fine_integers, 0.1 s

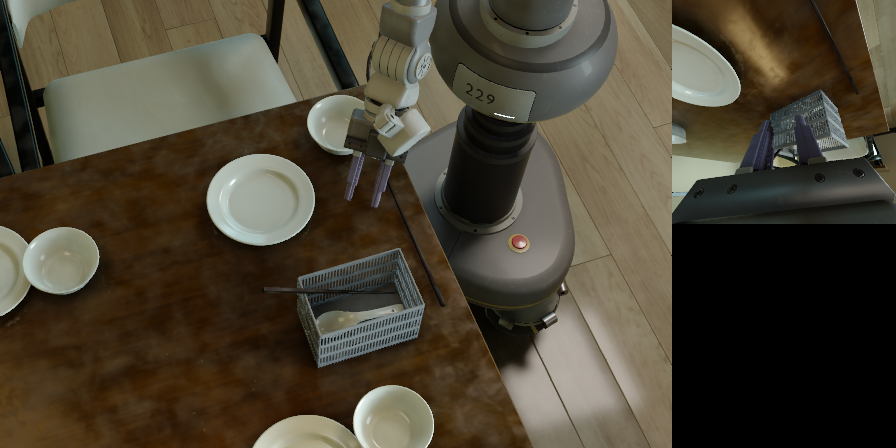R 504 -93 126, 57 4 -82, -22 97 -10, 30. Camera 1386 217 1563, -48 -19 -85, -43 90 4
50412,-9311,12618,-3218,25128,-412,3024

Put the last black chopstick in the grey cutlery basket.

45543,-8287,9637,-6327,25409,963,3024
